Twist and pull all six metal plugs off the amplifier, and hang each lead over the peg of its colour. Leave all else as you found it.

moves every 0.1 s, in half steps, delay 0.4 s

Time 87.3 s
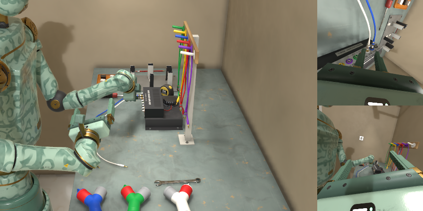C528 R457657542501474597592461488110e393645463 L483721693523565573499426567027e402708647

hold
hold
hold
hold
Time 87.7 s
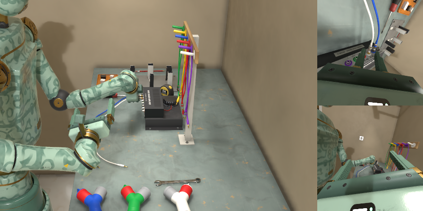C528 R457657542501474597592461489110e393646463 L484723694519567571495428569027e404707647

hold
hold
hold
L505516517500502500500
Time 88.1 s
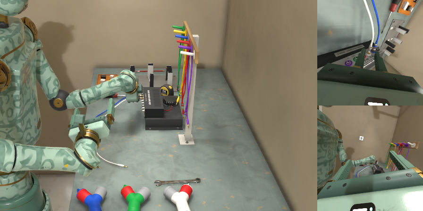C528 R457657542501474597592461489110e393646463 L483723694519567571495428569027e404707647

L509530531
L509530531
L507518521499502498473
L502508510
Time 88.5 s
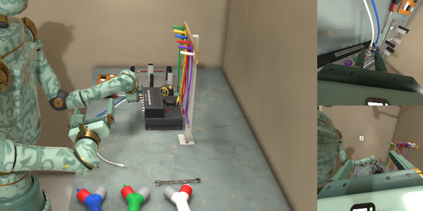C528 R457657542501474597592461489110e393646463 L483723694519567571495428569027e404707647

L499502503500500500500
L499502503
L499502503496500500500
L494504501476500500500
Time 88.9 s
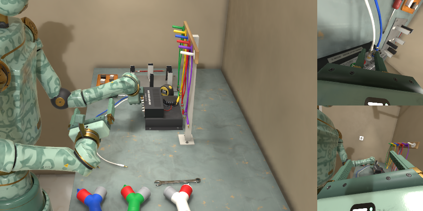C528 R457657542501474597592461489110e393646463 L486728700520567571496428569013e404708652

L491506500455500498500
L490506498445498498500
L490506498454498500500
L489504500499498503500
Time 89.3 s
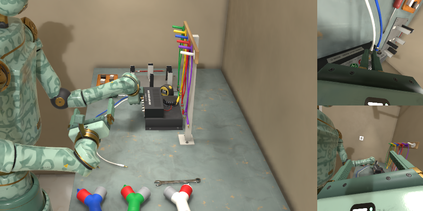C528 R457657542501474597592461488110e393646463 L486728700521568570496429570010e404708652

L488502503545498504500
L489500505569500507500e458528523
L489498505571500508500e466522528
L489498505571500508500e478514525
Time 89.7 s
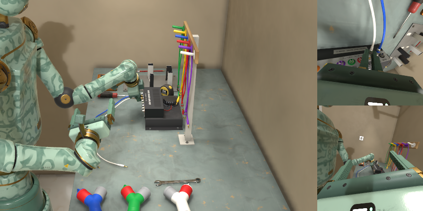C528 R457657542501474597592461488110e393646463 L486728699523587543494457590010e410704649

L490498502562500508500
L489500500512500503500
L489504500456498499500
L487506499429498498500
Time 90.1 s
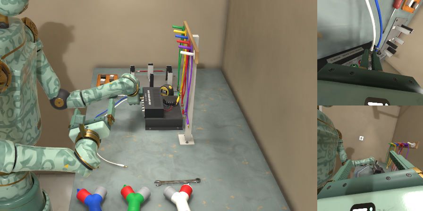C528 R457657542501474597592462488110e393646463 L485728700521562576495423564010e403709653

L487506499427498497500
L488506498429496498500e533478477
L493506499438496498500
L496504502487500501500
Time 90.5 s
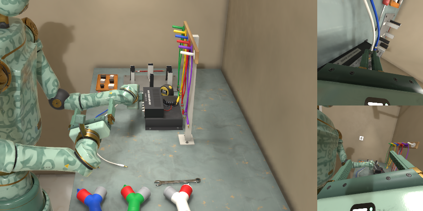C528 R457657542501474597592461489110e393646463 L485728700521554581497417556010e402709653

L495500504541500504500
L493498505570500505500
L495496504574502505500
L494496502575502502500
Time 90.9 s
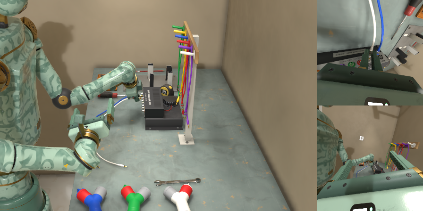C528 R457657542501474597592461489110e393646463 L483729699522586545494455589010e408705648

L489494500569502503500
L481496497545502502500
L475498498
L480498500e483508507
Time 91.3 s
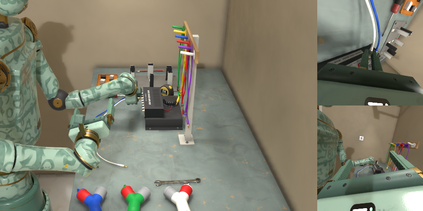C528 R457657542501474597592461489110e393646463 L482729700520563575497424565010e401709651

hold
hold
hold
L499480494506510504500
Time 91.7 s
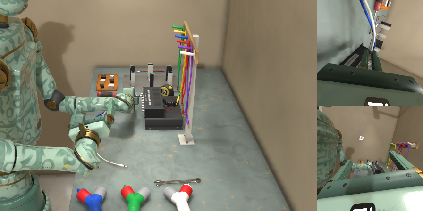C528 R457657542501474597592461489110e393646463 L479728700520535592498407536010e396712654

L498458486514522507500
L498438479521536513500
L497422473527544517500
L497414469530548518500
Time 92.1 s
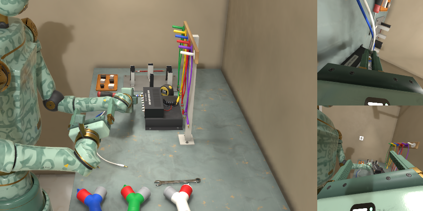C528 R457657542501474597592461489110e393646463 L478728700519535592498407536010e395712655

L497414464530548518500e464500577
L504414455530548518500
L513412444529550516500
L521408428529550516500
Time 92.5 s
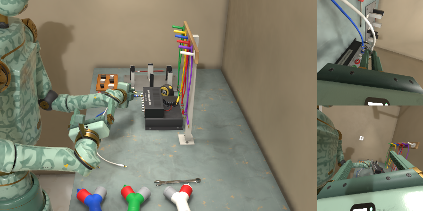C528 R457657542501474597592461489110e393646463 L478716695539525589514403521010e387715662

L529408416529548516500
L535410406527546517500e559480520
L539414398526544515500e574476505
L541416395524544516500
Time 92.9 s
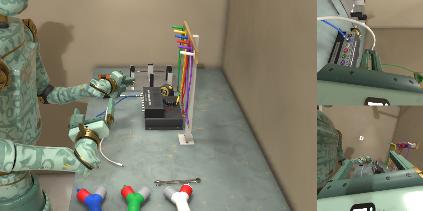C528 R457657542501474597592461489110e393646463 L478698685566515573529405493010e382714676

L543418394523542514500
L543418394523542514500
L541418393523542514500
L541418393522542515500
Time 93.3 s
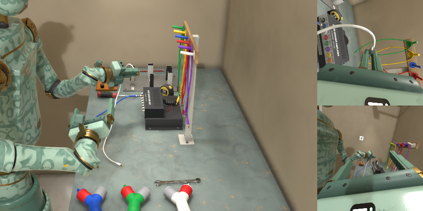C528 R457657542501474597592461489110e393646463 L485679665586512550533413463010e393710680

L541420393522542515500e587438454
L541420393522542515500e584428453
L540418391523542514500
L538418392523542514500
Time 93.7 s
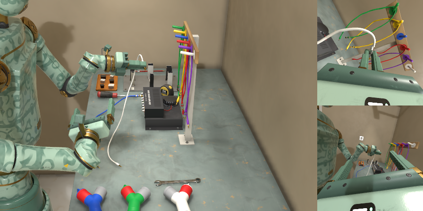C528 R457657542501474597592461489110e393646463 L494663642596515525528425440010e411703672

L536420393522542515500
L534424398522540515500
L530430408519536514500
L522446430515528509500
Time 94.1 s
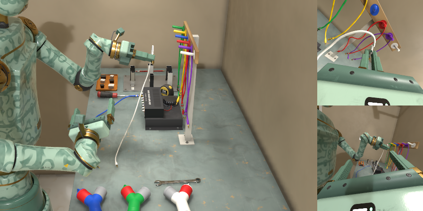C528 R457657542501474597592461489110e393646463 L502646620597523500514440422010e429689661

L514462452509520505500
L507478477503510503500
L502492495501504502500
hold
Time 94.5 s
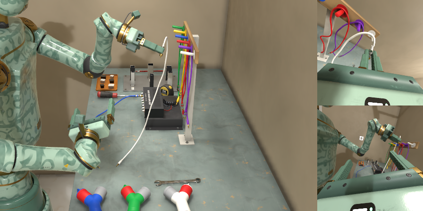C528 R457657542501474597592461488110e393646463 L510631599591536478497454411010e441668650

hold
hold
hold
hold
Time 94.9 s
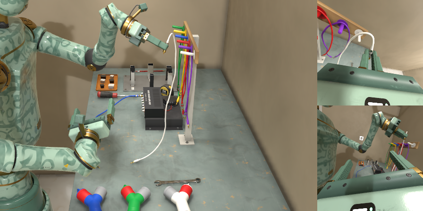C528 R457657542501474597592461489110e393646463 L512626592588539472490458410010e443661648

hold
hold
hold
hold
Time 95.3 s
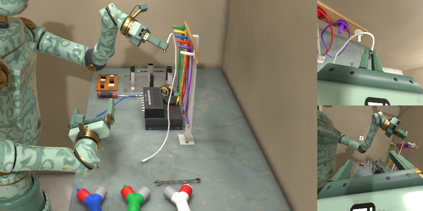C528 R457657542501474597592461489110e393646463 L512626592587539472490458410010e443661648

hold
hold
hold
hold
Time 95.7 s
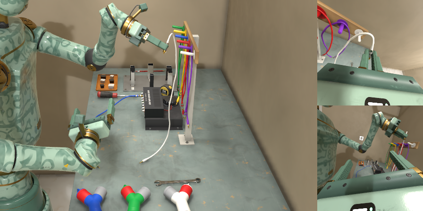C528 R457657542501474597592461489110e393646463 L512626592587539472490458410010e443661648

hold
hold
hold
hold
hold
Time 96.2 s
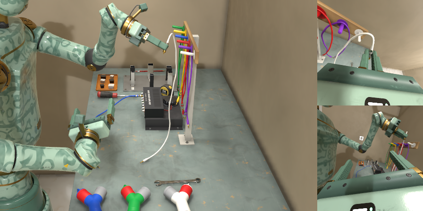C528 R457657542501474597592461489110e393646463 L512626592587539472490458410010e443661648

hold
L517494499
L536490497
L552490499
L560494502
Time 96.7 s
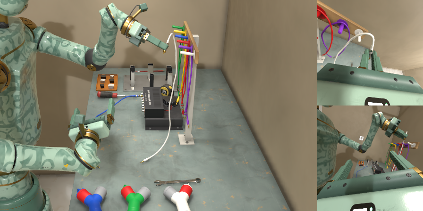C528 R457657542501474597592461489110e393646463 L512626592587539472490458410010e443661648

L558500503506502499500
L548508501513506501500
L526518495522510506500
L508528492529512507500
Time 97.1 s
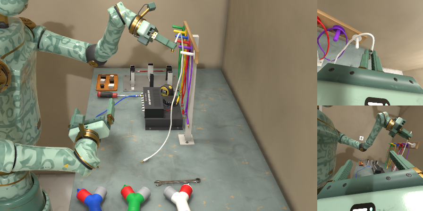C528 R457657542501474597592461488110e393646463 L521625592587540472490458410010e444656648

L499540492527512506500
L498552494519510505500
L499562498512508503500
L498568496506508499500
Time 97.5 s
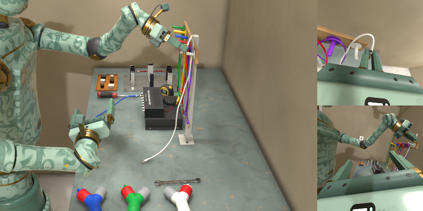C528 R457657542501474597592461488110e393646463 L529628592585546473487468406010e445649648

L496578486493510494500e486572519
L493588475480512489500e477590523
L495594467473512488500e471592524
L494598461473514488500e467584519
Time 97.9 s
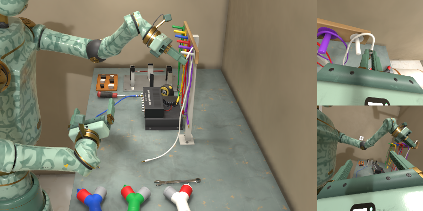C528 R457657542501474597592461489110e393646463 L529642590581551473480481404010e445654650

L495606463479510492500
L496608467486506493500
L500608474491504495500
L497608484494504496500
